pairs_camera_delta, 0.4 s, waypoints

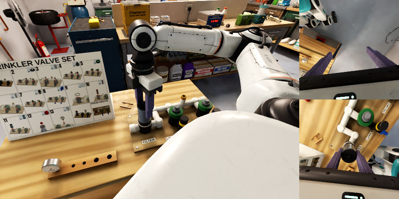R -19 38 498, 0 74 67, 57 55 -61, 49. L -494 275 -81, 0 74 67, -64 51 -57, 128. Base. Head -50 42. Camera 490, 0 -74 -67

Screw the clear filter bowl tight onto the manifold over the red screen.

R: position x=-1 y=+0 z=+1 rotation rx=-0.1 ry=+39.2 rz=+35.9 grip=-10 | L: position x=+0 y=+0 z=+0 | base forward=+0 left=+0 turn_left=+0.0 | head pan=+0.1 tilt=+0.0
